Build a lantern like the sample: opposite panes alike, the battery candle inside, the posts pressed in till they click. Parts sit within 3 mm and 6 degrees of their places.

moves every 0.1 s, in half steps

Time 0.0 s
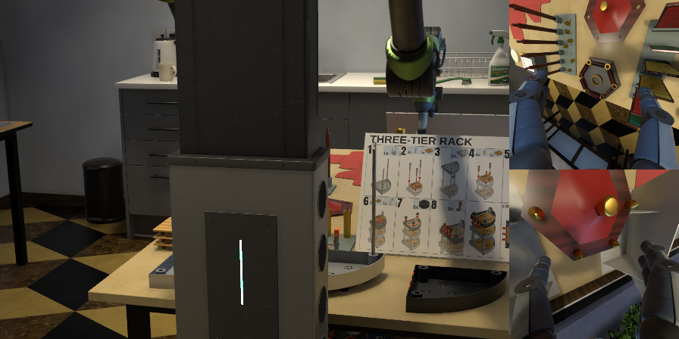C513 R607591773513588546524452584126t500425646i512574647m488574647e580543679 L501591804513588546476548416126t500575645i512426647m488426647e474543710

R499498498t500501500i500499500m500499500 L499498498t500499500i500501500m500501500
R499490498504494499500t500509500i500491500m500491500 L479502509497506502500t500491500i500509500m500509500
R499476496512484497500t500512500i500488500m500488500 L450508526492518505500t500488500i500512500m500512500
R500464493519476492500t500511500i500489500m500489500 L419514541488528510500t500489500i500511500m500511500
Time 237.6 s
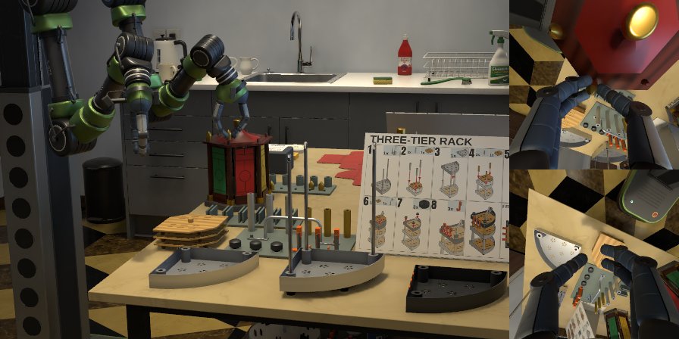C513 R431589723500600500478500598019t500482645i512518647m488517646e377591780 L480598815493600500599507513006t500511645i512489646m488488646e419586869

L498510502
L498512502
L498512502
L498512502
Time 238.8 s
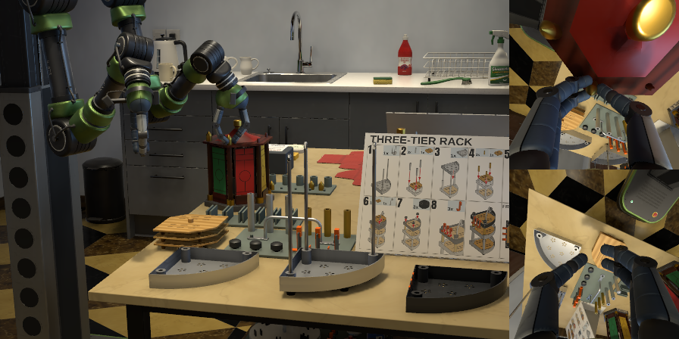C513 R431589723500600500478500598019t500482645i512518647m488517646e377591780 L480602815493600499599507513006t500511645i512489646m488488645e417587871

hold
hold
L498500502
Lt500495498i500505498m500504498
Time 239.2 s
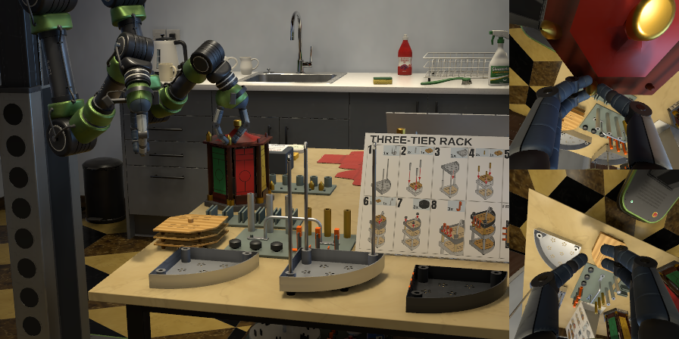C513 R431589723500600500478500598019t500482645i512518647m488517646e377591780 L480602815493600499599507513006t500511645i512489646m488488646e417587871

Lt500498499i500502499m500502499
L498498502t500501500i500499500m500499500
Lt500502500i500498500m500498500
Lt500503500i500497500m500497500
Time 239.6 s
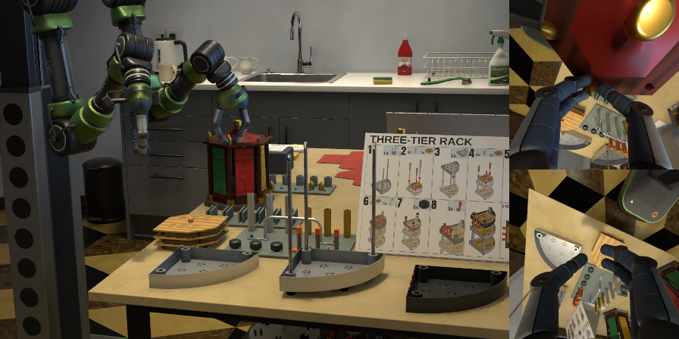C513 R431589723500600500478500598019t500482645i512518647m488517646e377591780 L480602815493600499599507513010t500513645i512487646m488486646e417587871

Lt500504500i500496500m500496500
L500494502
L509466502t500503500i500497500
L524436505t500503500
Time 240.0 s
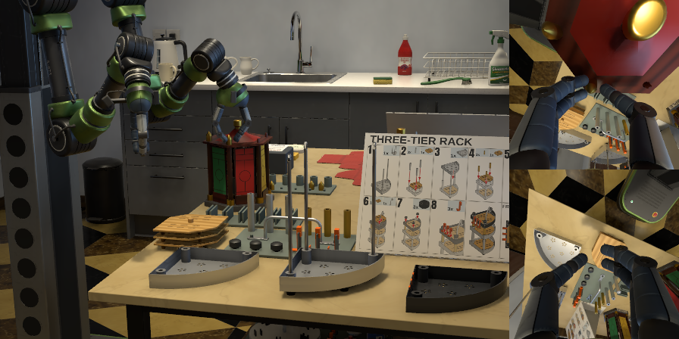C513 R431589723500600500478500598019t500482645i512518647m488517646e377591780 L480599815493600499599507513017t500517645i512483646m488483646e418586870

L558430514m500499501
L591448525500498500500t500499501i500501501m500501501
L617478538500492500500t500498500i500501500m500501500
L627504548500484498500t500499500i500501500
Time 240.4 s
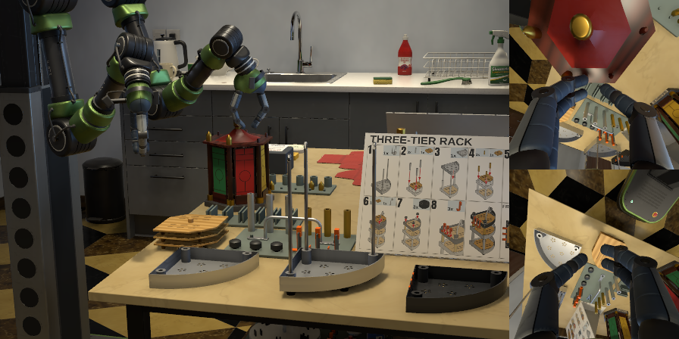C513 R431589723500600500478500598019t500482645i512518647m488517646e377591780 L495592818493600499599507515017t500517645i512483646m488483646e427582866

L625526557500476498500m500501500
L620542562500468498500
L611558568500464498500
L602568572500462498500
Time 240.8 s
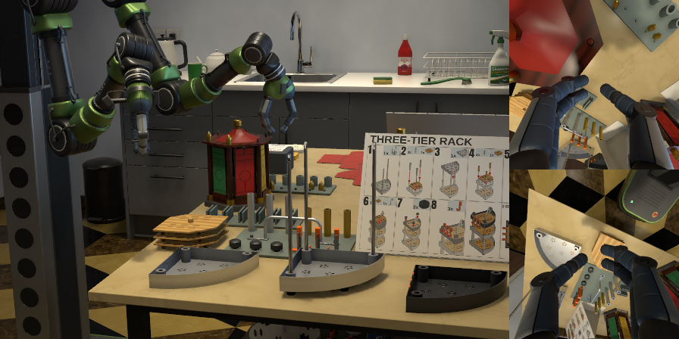C513 R431589723500600500478500598019t500482645i512518647m488517646e377591780 L515599828493600498595507532017t500518645i512484646m488484647e436579867

L592578576500462498500
L586584577500462498500
L579592579500462498500
L575594580500462498500
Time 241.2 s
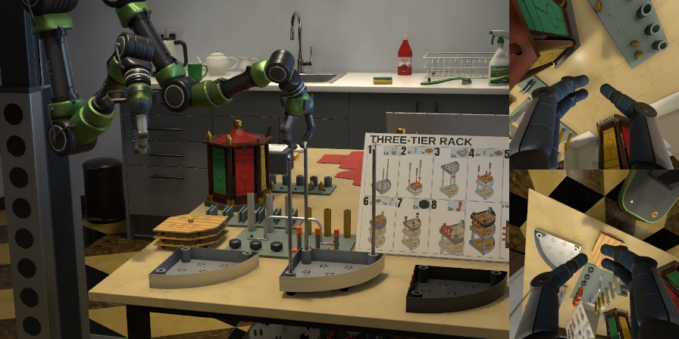C513 R431589723500600500478500598019t500482645i512518647m488517646e377591780 L529613841494600496586507551017t500518645i512484646m488484647e442578871

L570596579500464498500
L568596579500466498500
L562596579500474500500
L559592575
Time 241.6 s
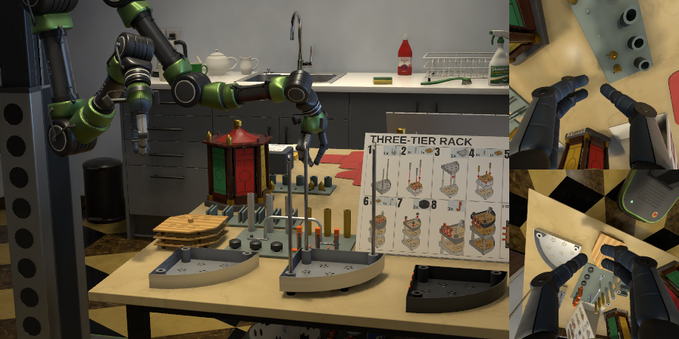C513 R431589723500600500478500598019t500482645i512518647m488517646e377591780 L541629853494600495575507566017t500518645i512484646m488484647e449574874

L549580565500492498500
L538564553
L524540534
hold
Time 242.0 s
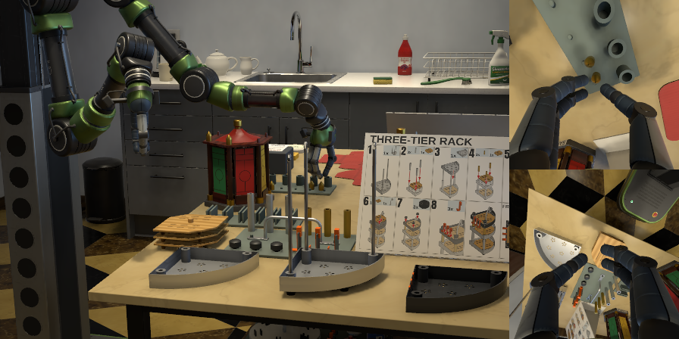C513 R431589723500600500478500598019t500482645i512518647m488517646e377591780 L547640861495600495574507567017t500518645i512484646m488484647e454571877

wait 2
L498498502
hold
L498504502
L498514500502500500500
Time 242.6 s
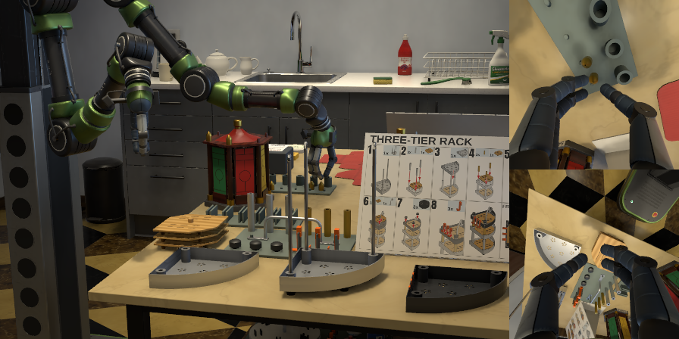C513 R431589723500600500478500598019t500482645i512518647m488517646e377591780 L548640862495600495574507567017t500518645i512484646m488484647e455571877

L498526500
L498534500
L498536502
L498528502
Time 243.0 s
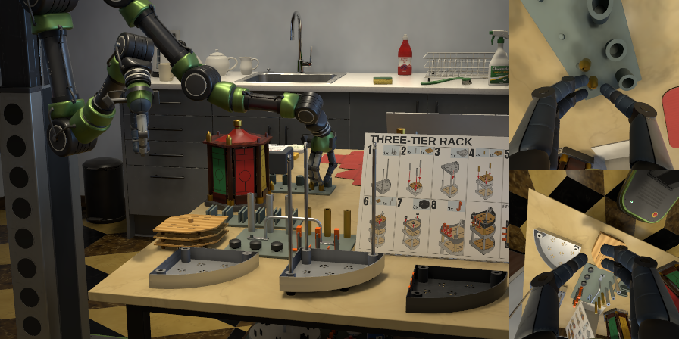C513 R431589723500600500478500598019t500482645i512518647m488517646e377591780 L548644862495600496574506567017t500518645i512484646m488484647e456570877

L498518502t500496500i500504500m500505500
L498510500500500500500
Li500504500m500505500
Lt500496500i500505500m500505500
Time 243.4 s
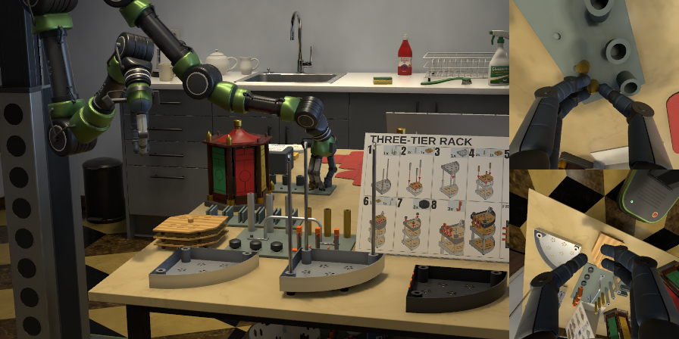C513 R431589723500600500478500598019t500482645i512518647m488517646e377591780 L548648862495600496574506567010t500515645i512487646m488488647e457569876

Lt500499500i500501500m500501500
Lt500496498i500503498m500503498
Lt500492496i500505497m500506497
Lt500491496i500507497m500507497
L498490502
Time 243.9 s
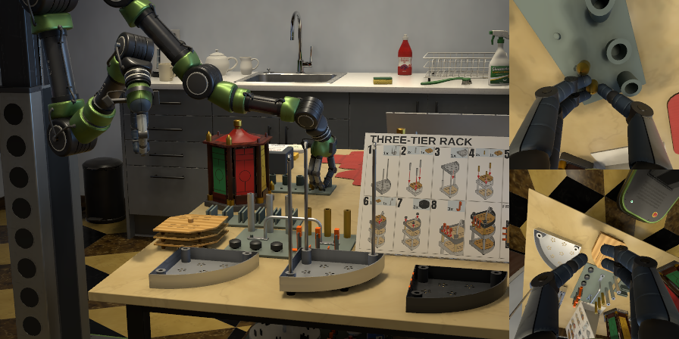C513 R431589723500600500478500598019t500482645i512518647m488517646e377591780 L548648862495600496574506567007t500512644i512488646m488490646e457569876

L498476502
L498456502
L498436500t500493498
L496434501
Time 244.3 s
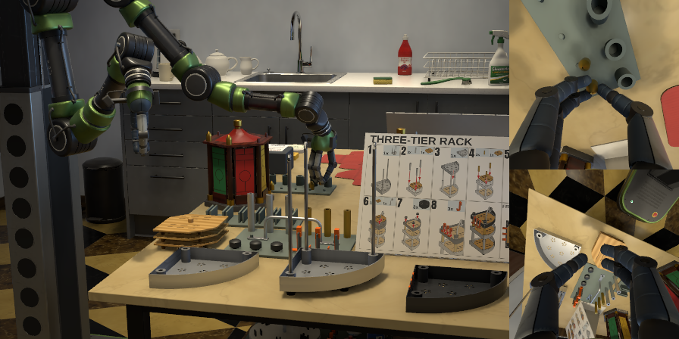C513 R431589723500600500478500598019t500482645i512518647m488517646e377591780 L548642862495600496574506567006t500512644i512488646m488490646e456570877

L496452501
hold
hold
hold
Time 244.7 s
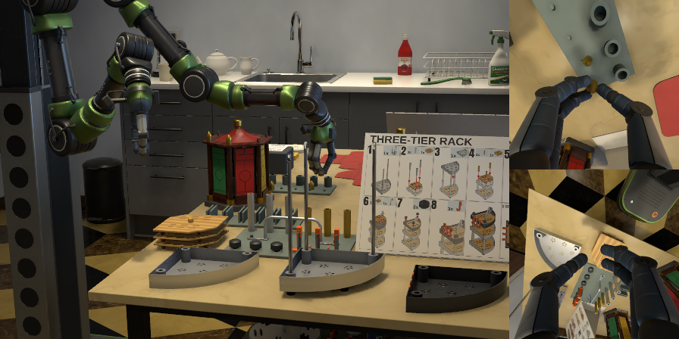C513 R431589723500600500478500598019t500482645i512518647m488517646e377591780 L547637862495600496574506567006t500512645i512488646m488490646e455571877

hold
L473472498
L446444495500502500500
L420420491500506500500
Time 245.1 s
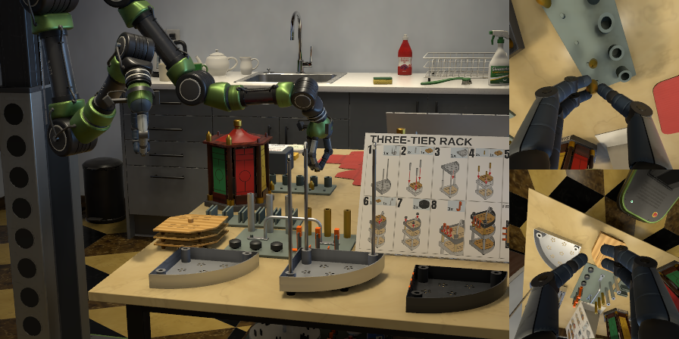C513 R431589723500600500478500598019t500482645i512518647m488517646e377591780 L545633861495600496574506567006t500512645i512488646m488490646e451573878

L406408492500512500500
L401404489500520502500
L399404489500530502500
L397406488500536502500
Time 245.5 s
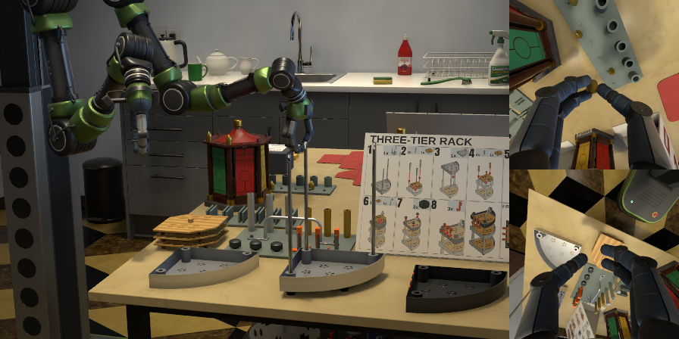C513 R431589723500600500478500598019t500482645i512518647m488517646e377591780 L529618859495600497580506560006t500512645i512488646m488490646e439581880

L395408486500538502500
L392412485500540502500
L389416481498540502500
L385426480498540502500
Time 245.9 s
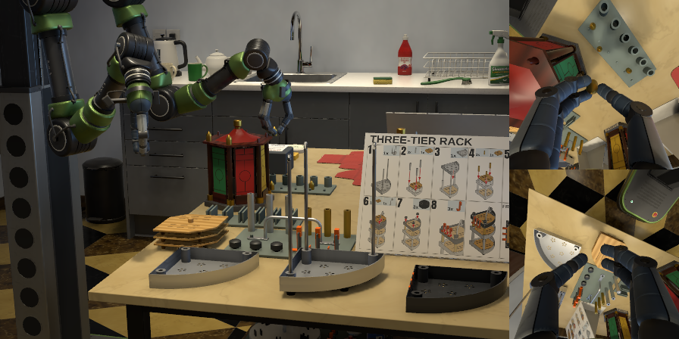C513 R431589723500600500478500598019t500482645i512518647m488517646e377591780 L510602856494600498592506539006t500512645i512488646m488490646e428586881

L378434477498540502500
L373450479500540502500
L370464477500540502500
L369480481500538502500
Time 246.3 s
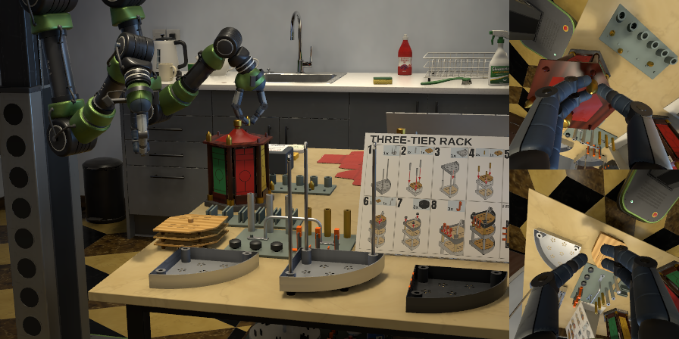C513 R431589723500600500478500598019t500482645i512518647m488517646e377591780 L490594853494600499598506518006t500512645i512488646m488490646e418589884

L374492484500536500500
L391502489
L414506492500514502500
L446510495
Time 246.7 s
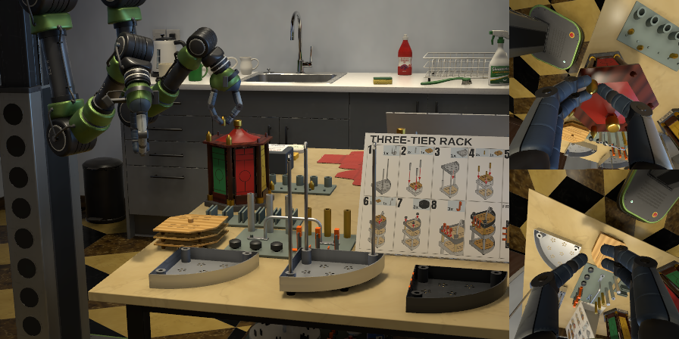C513 R431589723500600500478500598019t500482645i512518647m488517646e377591780 L473594850494600500600506505006t500512645i512488646m488490646e405591889

L473512498498502502500
L490512500
hold
L498506502
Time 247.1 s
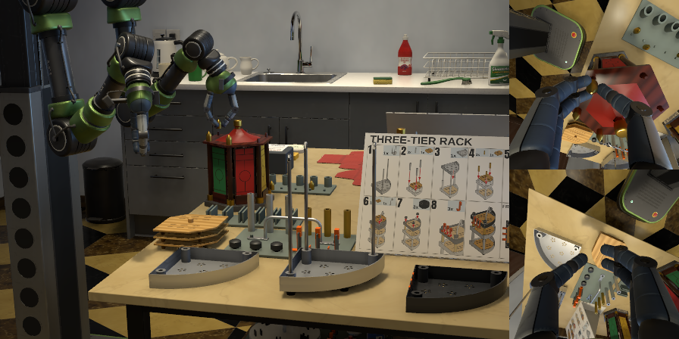C513 R431589723500600500478500598019t500482645i512518647m488517646e377591780 L471596850493600500600507504006t500512645i512488646m488490646e402592891

hold
hold
L498500500
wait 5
L498500500
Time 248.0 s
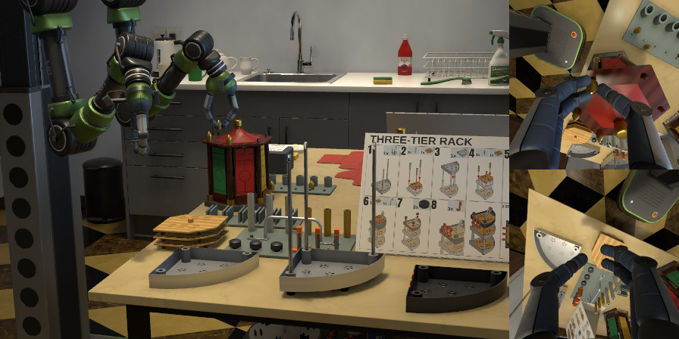C513 R431589723500600500478500598019t500482645i512518647m488517646e377591780 L471597850493600500600507504006t500512645i512488646m488490646e402592891

L498504500
L498508500
L498510500
L498510500
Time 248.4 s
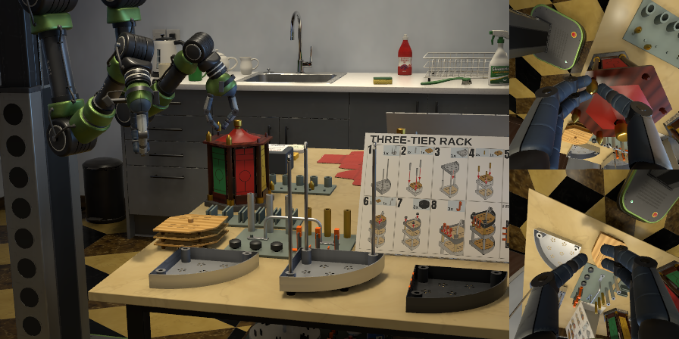C513 R431589723500600500478500598019t500482645i512518647m488517646e377591780 L471598850493600500600507504006t500512645i512488646m488490646e402592892

L498512500
L498512502
L498512502
L498512502t500493497i500508497
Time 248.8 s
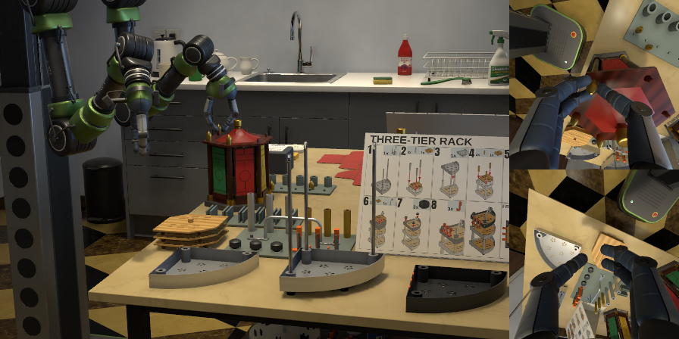C513 R431589723500600500478500598019t500482645i512518647m488517646e377591780 L471600850493600500600507504006t500512645i512487646m488490646e401592892

L498512500
L498510500
hold
hold
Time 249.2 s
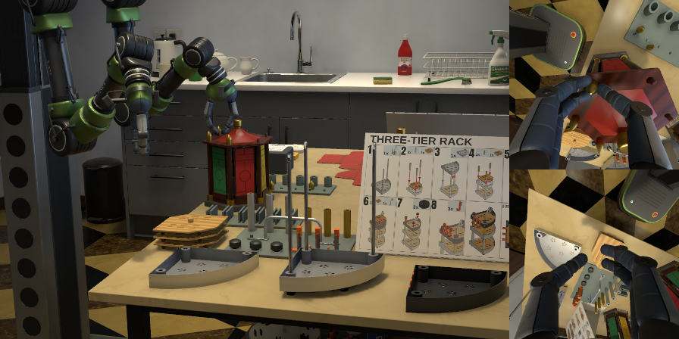C513 R431589723500600500478500598019t500482645i512518647m488517646e377591780 L471602850493600500600507504006t500512644i512487646m488490646e400592893

hold
Lt500497499i500504499m500503499
Lt500501500i500501500m500501500
Lt500501500i500498500m500498500
Lt500503500i500497500m500497500
Lt500503500i500496500m500496500
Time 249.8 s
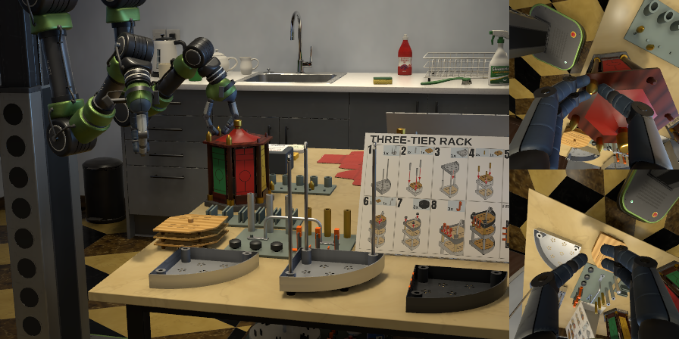C513 R431589723500600500478500598019t500482645i512518647m488517646e377591780 L471602850493600500600507504010t500514645i512485646m488489646e400592893

L500492502t500504500i500497500m500496500
L511464504t500502500
L530434506t500502500m500496500
L566434512500494500500
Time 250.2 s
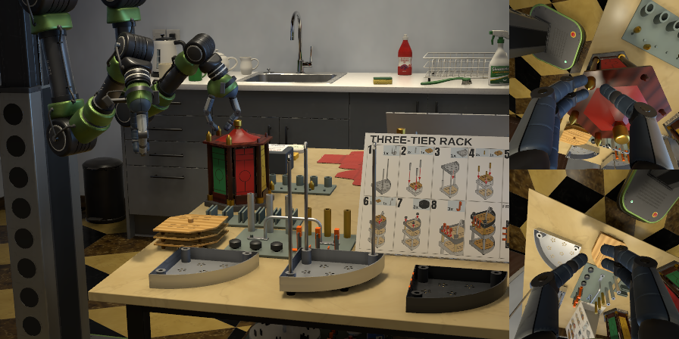C513 R431589723500600500478500598019t500482645i512518647m488517646e377591780 L473597850493600499600507504017t500517645i512482646m488485646e403592891

L600454519500484500500t500502501m500499500
L622488527500474500500t500498500i500502500m500503500
L632514533502464500500t500499500m500501500
L628538536502460498500t500497499i500503499m500502499
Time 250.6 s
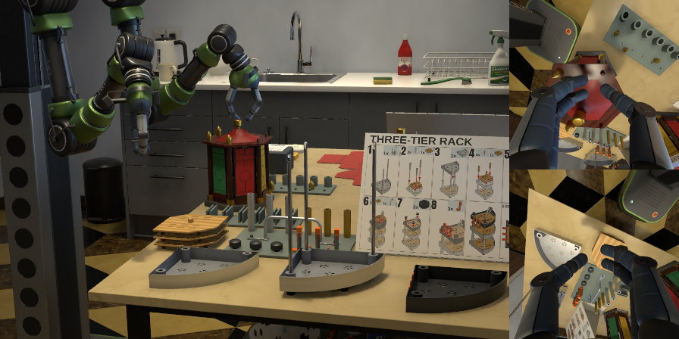C513 R431589723500600500478500598019t500482645i512518647m488517646e377591780 L491593853493600499598507516016t500517645i512483646m488485646e418589884

L625556536502456498500t500501500i500499500m500499500
L618570536500456498500t500500501i500500501
L614582533500456498500i500500501m500499501
L606592528500456498500
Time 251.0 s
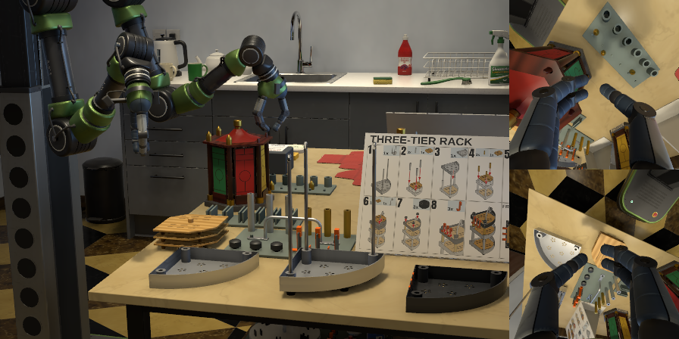C513 R431589723500600500478500598019t500482645i512518647m488517646e377591780 L511603859493600497591508540016t500517645i512484647m488484646e428586882

L602600525502456498500
L594608520502454498500
L588612518501454496500
L579616516499456496500
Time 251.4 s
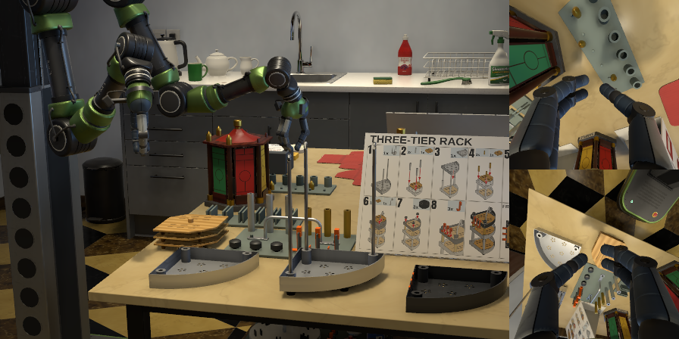C513 R431589723500600500478500598019t500482645i512518647m488517646e377591780 L527620862494600496579507561016t500517646i512484647m488484647e437582881

L573612515499458496500
L560598512500464498500
L547578508502472498500
L528548504
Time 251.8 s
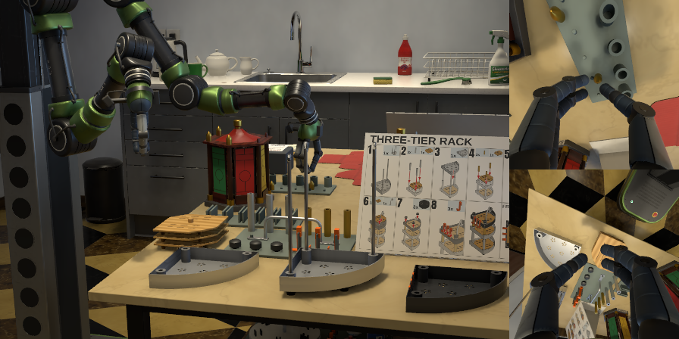C513 R431589723500600500478500598019t500482645i512518647m488517646e377591780 L538637864495600495564507577016t500517646i512484647m488484647e447577879

hold
L502506502500496498500
hold
hold
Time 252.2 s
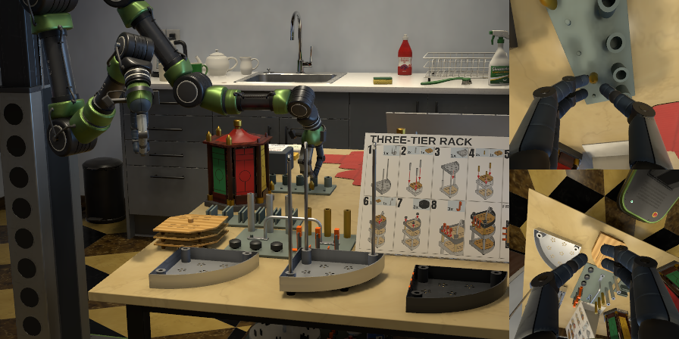C513 R431589723500600500478500598019t500482645i512518647m488517646e376591780 L540640865496600495561506579016t500517646i512484647m488484647e449575879

hold
L496512501
L496524499
L496536499
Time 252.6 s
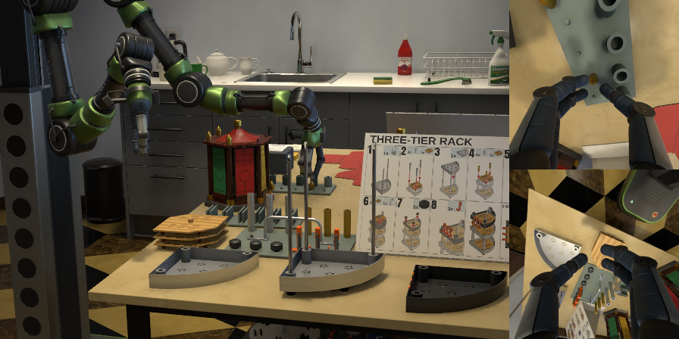C513 R431589723500600500478500598019t500482645i512518647m488517646e377591780 L540642865496600495561506579016t500517646i512484647m488484647e449575879

L498538500
L498532500
L498522502t500495500i500505500m500504500
Li500506500m500505500
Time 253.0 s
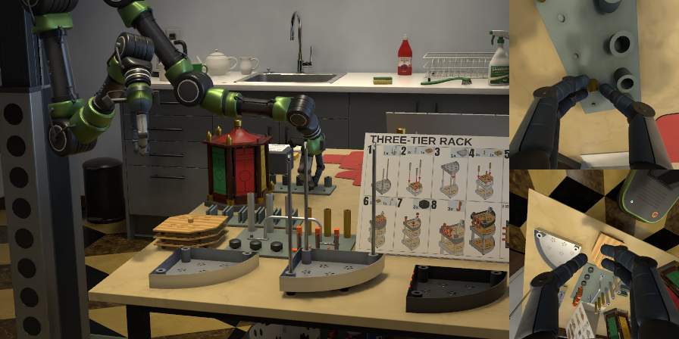C513 R431589723500600500478500598019t500482645i512518647m488517646e377591780 L540647864496600495561506579014t500516646i512485647m488485647e450575878

L498506502t500494500i500506500m500505500
Lt500499499i500502499m500501499
Lt500496498i500504498m500503499
Lt500492496i500506497m500506497
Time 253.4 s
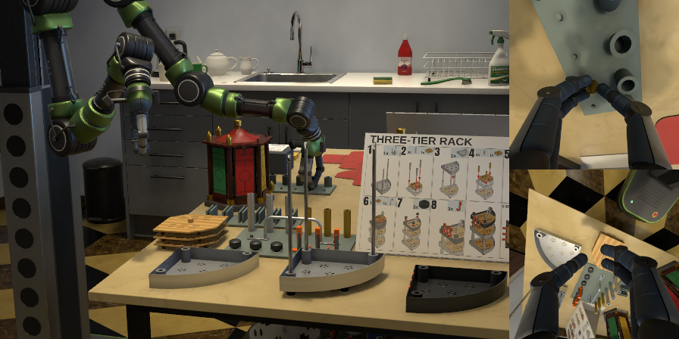C513 R431589723500600500478500598019t500482645i512518647m488517646e376591780 L540648864496600495561506579008t500513646i512488647m488487647e450574878

L498498500t500493497m500505498
Lm500505498
L498494500
L498482500
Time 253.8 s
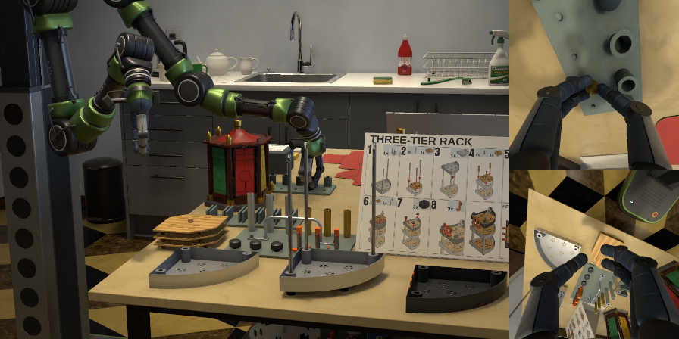C513 R431589723500600500478500598019t500482645i512518647m488517646e377591780 L540648864496600495561506579006t500512645i512489647m488488646e450574878

L498466500
L498444500t500494498i500506498m500506498
L498432500
L496444501t500493498
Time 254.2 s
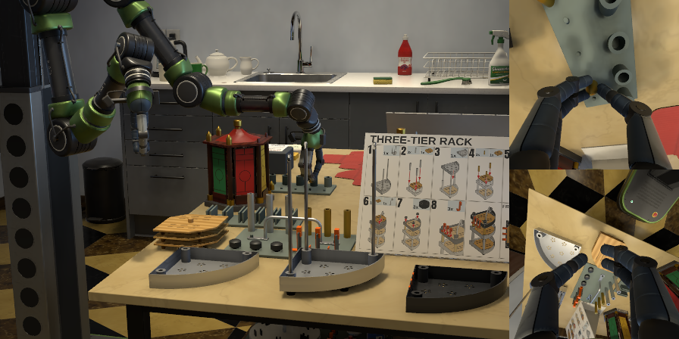C513 R431589723500600500478500598019t500482645i512518647m488517646e377591780 L540642864496600495561506579006t500512645i512489646m488488646e449575879

Lt500493497
hold
hold
Lt500493497i500507497m500507497
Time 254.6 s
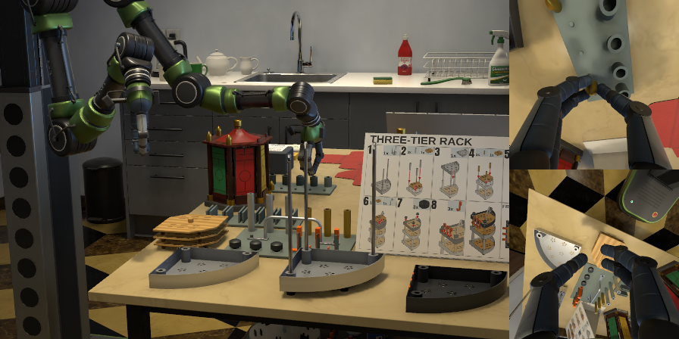C513 R431589723500600500478500598019t500482645i512518647m488517646e377591780 L540637864496600495561506579006t500511645i512489647m488488646e448576879

hold
hold
L483468477500512500500t500492497
L465440452500524500500
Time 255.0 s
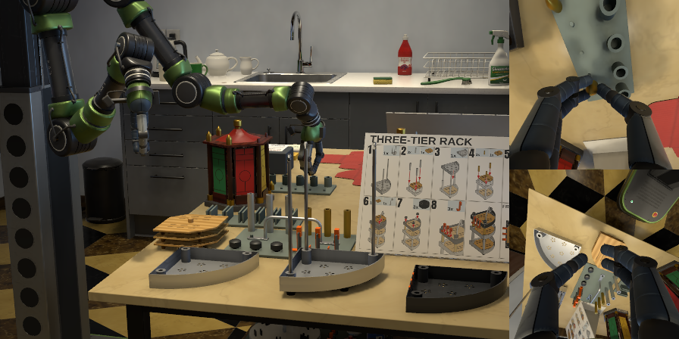C513 R431589723500600500478500598019t500482645i512518647m488517646e377591780 L540637864496600495561506579005t500511645i512489646m488488646e448576879

L450416429500534500500
L441406419500540500500
L439400415500542500500
L436400414500542502500
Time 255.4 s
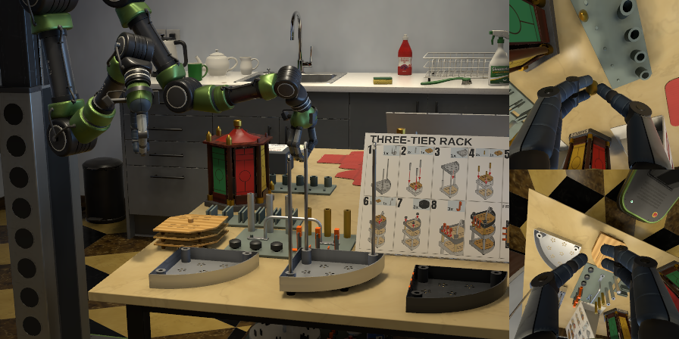C513 R431589723500600500478500598019t500482645i512518647m488517646e377591780 L532624853496600496575506566005t500511645i512489646m488488646e441579876

L436400414500542502500
L434402414498542502500
L431408411498542500500
L425416410498544500500
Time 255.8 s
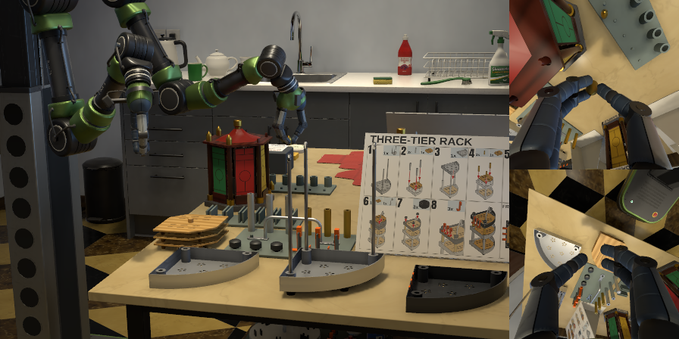C513 R431589723500600500478500598019t500482645i512518647m488517646e377591780 L521606837494600497590506544005t500511645i512489646m488488646e438580871

L414432414500542500500
L403450423500538502500
L407468438500526502500
L423480455
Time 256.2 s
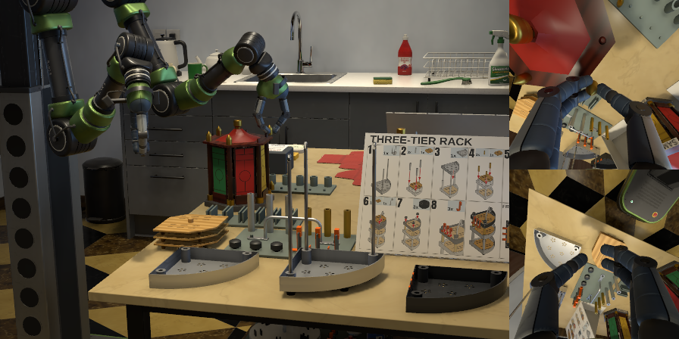C513 R431589723500600500478500598019t500482645i512518647m488517646e377591780 L506597823494600499597506524005t500511645i512489646m488488646e433581867

L449494474
L473504489
L489508498
L498508500
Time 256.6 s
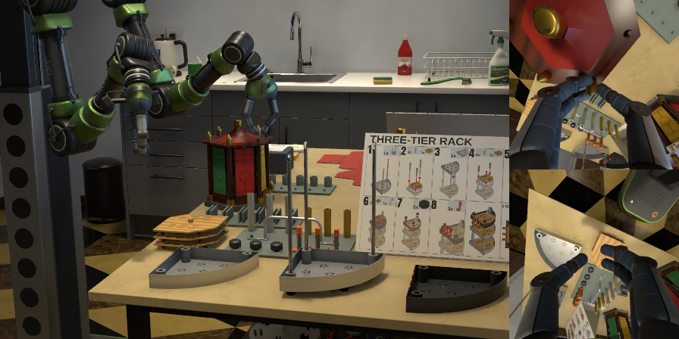C513 R431589723500600500478500598019t500482645i512518647m488517646e377591780 L500596820494600499597506522005t500511645i512489646m488488646e430582866

hold
L498502502
L498500502
hold
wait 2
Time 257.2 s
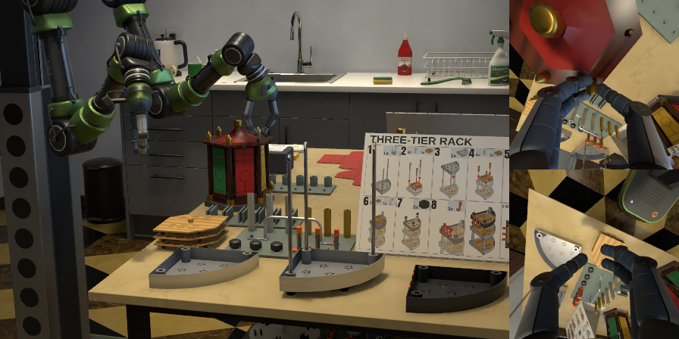C513 R431589723500600500478500598019t500482645i512518647m488517646e377591780 L500597820493600499597507522005t500511645i512489646m488488646e430582867

L498500502
L499502504
L499506504
L498508502
L498510502
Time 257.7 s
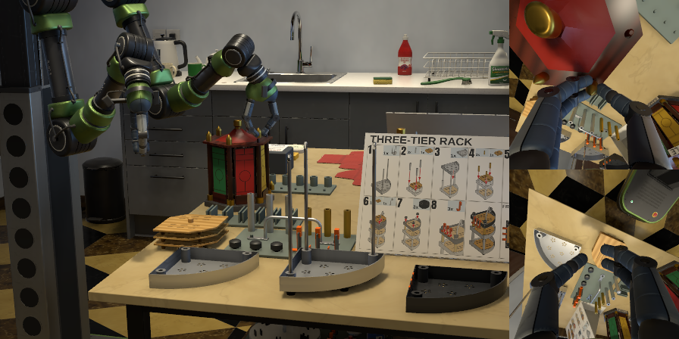C513 R431589723500600500478500598019t500482645i512518647m488517646e377591780 L500598820493600499597507522005t500511645i512489646m488488646e429582867

L498512502
L498512502
L498512502
L498512502
